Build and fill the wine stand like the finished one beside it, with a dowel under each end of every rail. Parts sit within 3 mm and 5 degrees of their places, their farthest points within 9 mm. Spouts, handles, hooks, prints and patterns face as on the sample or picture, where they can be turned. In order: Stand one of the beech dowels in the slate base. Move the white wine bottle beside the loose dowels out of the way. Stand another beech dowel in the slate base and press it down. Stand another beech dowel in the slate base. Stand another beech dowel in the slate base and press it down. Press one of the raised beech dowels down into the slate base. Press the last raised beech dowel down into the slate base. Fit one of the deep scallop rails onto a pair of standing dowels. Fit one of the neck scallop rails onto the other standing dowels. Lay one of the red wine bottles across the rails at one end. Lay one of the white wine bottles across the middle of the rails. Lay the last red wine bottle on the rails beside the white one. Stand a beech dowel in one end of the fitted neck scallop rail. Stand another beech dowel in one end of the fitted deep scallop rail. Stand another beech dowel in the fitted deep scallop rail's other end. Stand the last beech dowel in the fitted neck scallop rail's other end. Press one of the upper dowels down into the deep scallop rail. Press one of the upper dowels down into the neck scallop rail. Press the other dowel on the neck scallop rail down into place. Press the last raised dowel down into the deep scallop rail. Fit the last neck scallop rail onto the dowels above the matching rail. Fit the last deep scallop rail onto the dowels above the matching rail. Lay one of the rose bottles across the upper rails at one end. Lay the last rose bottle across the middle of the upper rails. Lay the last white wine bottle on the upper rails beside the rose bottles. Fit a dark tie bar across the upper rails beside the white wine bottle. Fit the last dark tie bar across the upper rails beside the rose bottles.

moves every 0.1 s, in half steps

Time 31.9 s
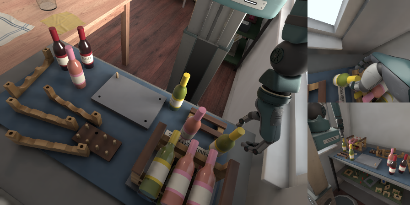C554 R581605301486597520521522405039t515520624i524574626m506574625e577471359

R500466500
R499474501t501500500
R500482500t500499500
hold
R500498500
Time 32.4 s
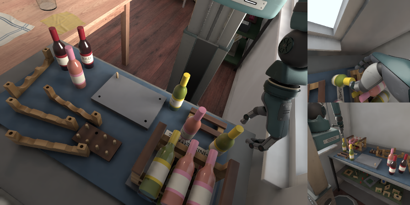C554 R581600301486597520521522405040t515520624i524574626m506574625e577466362

hold
hold
hold
Rt500499500i500502500m500499500
Rt499492501i498510501m499491497
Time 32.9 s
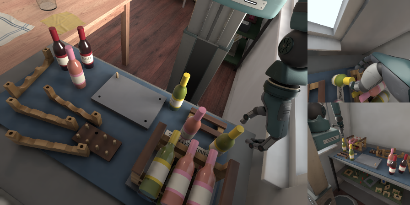C554 R581600301486597520521523405040t515519624i524575626m506574625e577467362

Rt500481501i496521501m499478480
Rt500473500i493526499m499471460
Rt500476498i494521497m500480455
Ri498511497m500492472
Ri497504498m501499488
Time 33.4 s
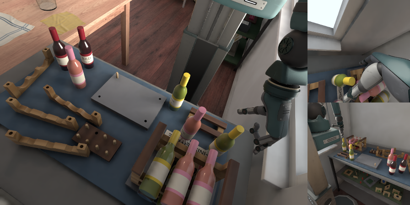C554 R581600301486597520521523405069t515489623i517604625m505544577e577467362

Rm501500496
Ri498503499
Rt500502500i499499500
R491500497499502499500t501516501i500488500
R479500496497506500500i500488501
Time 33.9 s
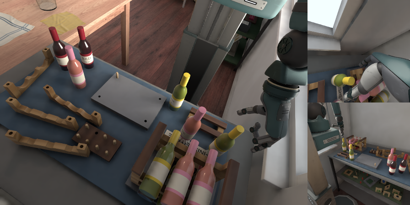C554 R580600300486597519520522405057t515497624i515595626m506544574e577467362

R457502493497510500500t500514501i500488500
R439502489496516499500t500512500i500489500
R423502485496520499500t500513500i500489500
R412502486496522499500t500512500i500489500
R406504489496524499500t500511500i500488500
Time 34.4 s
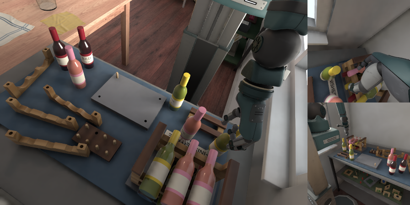C554 R563601297490598518505519402030t515516625i515578626m506544574e569468361

R404504492494526497500t500509500i500488500
R401502495493524499500t500509500i500487500
R401502498494524500500t500509500i500494500
R401502500494522500500t500509500i500494500
R402504502494524500500t500503499i500495499
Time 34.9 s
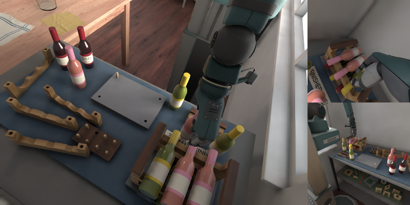C554 R539602296495599515484514402010t515529625i515565626m506544574e557470361

R403504507494522500500t500507498i501489497m500500497
R403502510494522500500t500503499i501496499m500500499
R404502512494522500500t500508498i501493498m500500498
R404504514494522500500t500497501i499505501m500500502
R403504519494522500500t500502500i500499500m500500501
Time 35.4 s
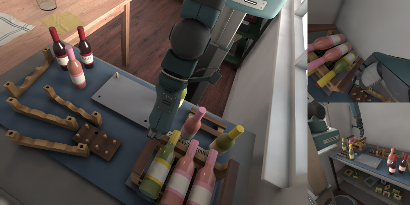C554 R515603298498599511465509407002t515534623i516558624m506544573e545473363

R405502523494522500500t500496502i499506502m500500502
R407506526494522500500t500498501
R410512528493522502500
R419530528493520502500
R430550525493518502500
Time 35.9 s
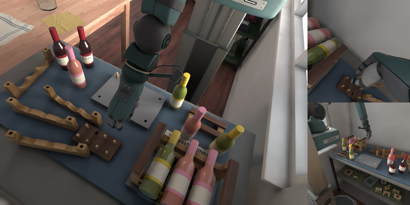C554 R493607304499600506448504415007t515531624i515562626m506544575e534478367

R447570522493514502500
R462582514493512502500
R478590509493508502500
R489592506493506502500
R493586504493506502500
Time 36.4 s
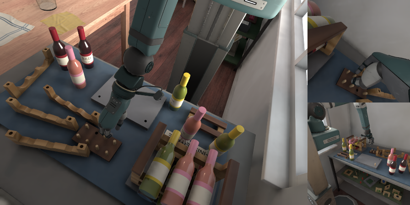C554 R486629307498600500440499420007t515531624i515562626m506544575e525495363

R497578503
R499562501496502502500
R501544501496502502500
R500524500
hold
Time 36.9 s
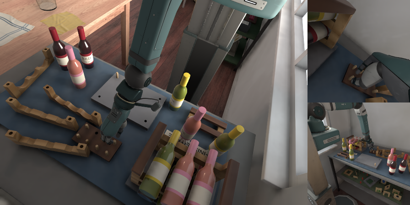C554 R486641307498600497439497421007t515531625i515562626m506544575e523509361

hold
R500502500
R500510500
R500520500
R500524500
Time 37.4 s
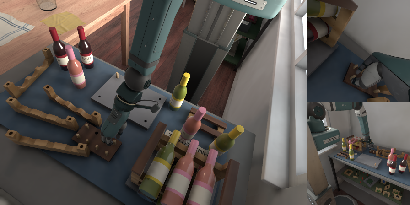C554 R486644307498600497439497421007t515531624i515562626m506544575e523511361

R500522500
hold
R500504500
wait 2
Rt500506500i501494500
hold
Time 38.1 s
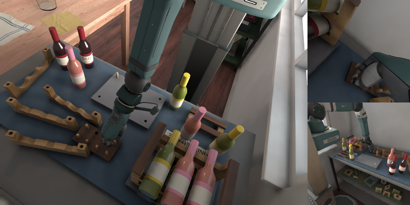C554 R486646307498600497439497421006t515532625i515561626m506544575e523514361

Rt500506500i501494500
Ri500495500
Rt500504498i500495498m500500499
Rt500508497i501491496m500500497
Rt501511496i502489495
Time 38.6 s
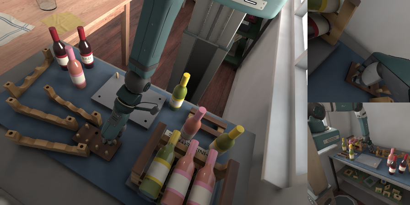C554 R486646307498600497439497421000t515536624i516557626m507544573e523514361

Rm500500497
Rm500500497
Rm500500497
Rm500500497
hold
Rm500500497
R500492500
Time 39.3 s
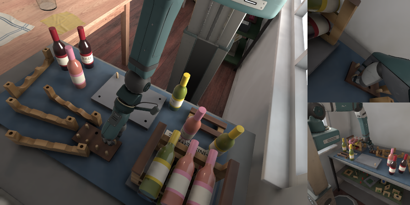C554 R486646307498600497439497421000t515536624i516556625m507544568e523514361

R500478500
R509468511m500500497
R524468530
R541470552
R556472572m500501498
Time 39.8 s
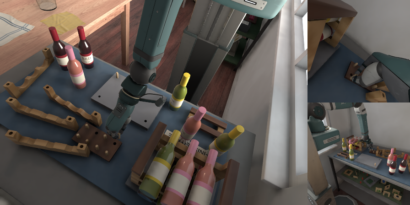C554 R490639312498600497439496421000t515536624i516556625m507544564e524505362

R565474583
R566476587
R566476587
R568476586
R569476587
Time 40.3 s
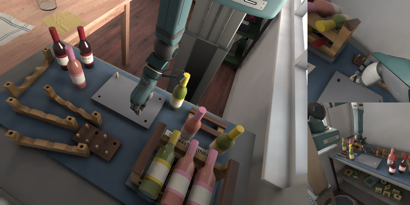C554 R507633334497600497439496421000t515536624i516556625m507545563e526493364

R571478588
R568486586
R568496586
R559514575
R544534555
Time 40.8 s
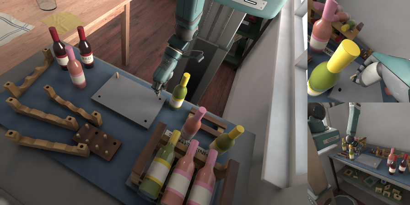C554 R524630356498600497439496421000t515536624i516556625m507545563e526494364

R525546532
R510542512
R503528503
R500512500
hold
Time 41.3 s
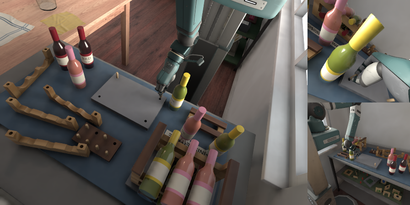C554 R527638360498600497439496421000t515536624i516556625m507545563e524504362

hold
R499506499504500498500
R497510497507500496500
R497512497507500496500
R497512497
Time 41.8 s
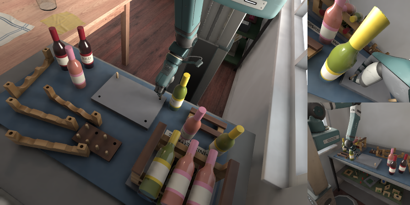C554 R527640360500600501439501421000t515536624i516556625m507545563e524504362

R499512499501500499500
R500510500501500499500
R500506500
hold
hold
R500504500
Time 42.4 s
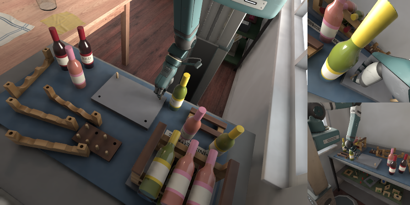C554 R527642359501600502439502421000t515537624i516556625m507545563e524505362

R500506500
R500506500
R500506500t501508498i501493498
Rt500503499i500498499
Rt500499500i500501500
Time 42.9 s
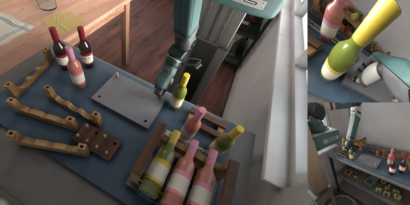C554 R527643359501600502439502421000t515536624i516557625m507545563e524506361

Rt500497500i500503500
Rt500497500
hold
Rm500500501
R500498500i499501500m500500502
Ri499502500m500498507
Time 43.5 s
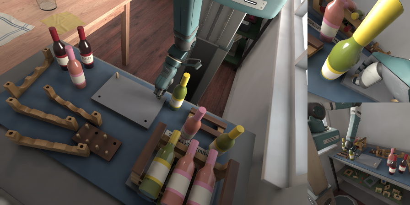C554 R527643359501600502439502421004t515533624i516560625m507545563e524506361

R500498500t500499500m500497506
Ri500501500m500499507
hold
Rm499501504
R500498500
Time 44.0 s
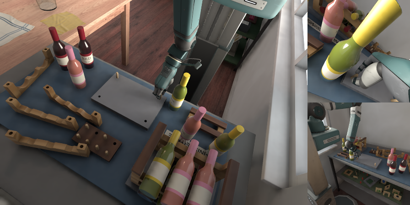C554 R527643359501600502439502421005t515532624i516561625m507543572e524506361

R500486500m500500502
R500476500t500504500i500495500
R499474499m500500501
R499480499503500497500t500504500i500495500
R497490497506500497500t500504500i501495500
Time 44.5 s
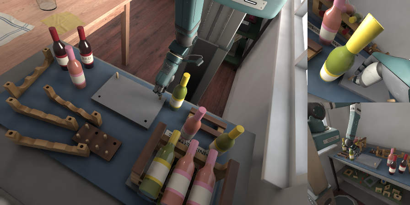C554 R527638359502600502439503421000t515536624i516557626m506543574e525500362

R496496496506500497500t500504500i501495500
R494498495504500496500t500504500i501495500
R494500495504500496500t500504500
R493500496504500496500t500504500
R494500497506500497500t500504499i500494498m500500499
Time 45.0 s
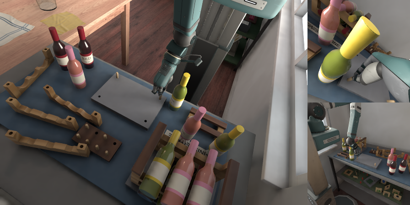C554 R526638358505600507439508421000t515540625i517553626m506543574e525497363

R496500496504500496500t501508497i502490496m500500497
R496500496504500496500t500504498i501494498
R496500496504500496500m500500497
R496500496504500496500m500500497
R496500496504500496500m500500497
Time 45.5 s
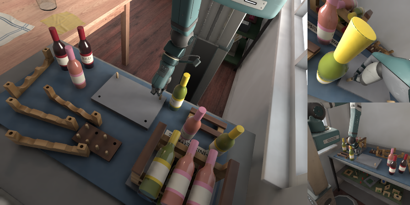C554 R525638357508599511439514422000t515540624i517551626m506544570e525495364

R496498496504500496500i501496499
Rt501504499
R497500500501500499500
hold
Rt500504499
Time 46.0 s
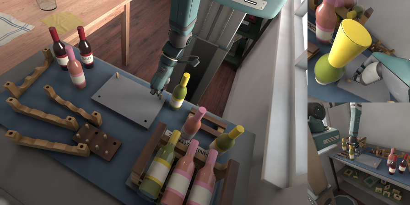C554 R524637357510599513439516422000t515540624i517551626m506543568e525494364

hold
R500506500
R500512500i500497499
R500516500t500503499
R501516501
R503522503t501505498i501496498
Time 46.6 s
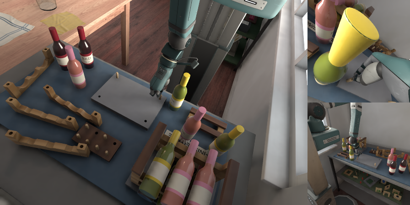C554 R524639357510599513439516422000t514540624i517551625m506543568e525496364

R504530501t501508497i501492497m500501498
R504532501i501493497m500500497
R503528503t501505498i501497499m500501498
Rt502506498i501497499m500500499
Rt502507497i501497498
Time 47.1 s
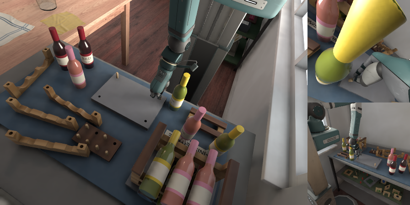C554 R525643357510599513439516422000t513540623i518549625m506544566e524499363

Rt502508497i501495498m500500499
Rt502507497m500501498
Rt502509497i501494497
R500504503t502513495i502491495
R500490500t502512495i502491495m500500499
R493470493499500501500t501506497i500498498m500499502
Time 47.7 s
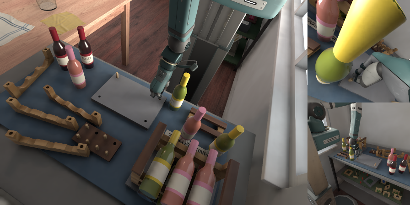C554 R525642357510599513439517422000t513540622i522545624m506545564e525498363

R481454482497500503500t501494500i497511502m500499506
R458462460496502504500t501485502i495521503m500498508
R439480440497504503500t502485502i497520502m500499508
R426492427497504503500t501491501i498512501
R421498426497504503500t501497501i498504500
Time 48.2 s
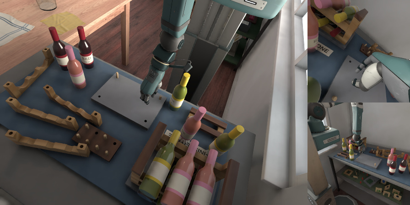C554 R513635346508599511438514423012t514528623i518566626m506543573e525491366

R420500428496504504500t500501501i498499500
R418500429496504504500t500502501
R416500432496504504500t501502500
R414502433496506504500t501502500
R415502439494506503500i499499499
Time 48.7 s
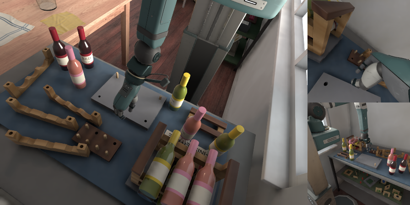C554 R492635327506600507435510425010t514529624i516565626m506543574e521496367

R412500442495506506500
R408500446495506506500
R406502451495506506500t500501500
R404502459493508507500
R406504466492508509500
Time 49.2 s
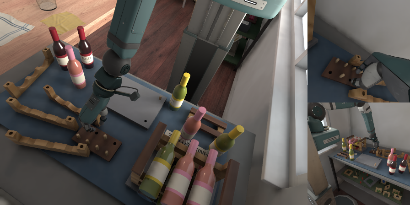C554 R468636314502600503430504429008t515531624i515564625m506543574e516506368

R416510479493508507500
R433518489493506507500
R462524497495504506500
R483526501
R496516502
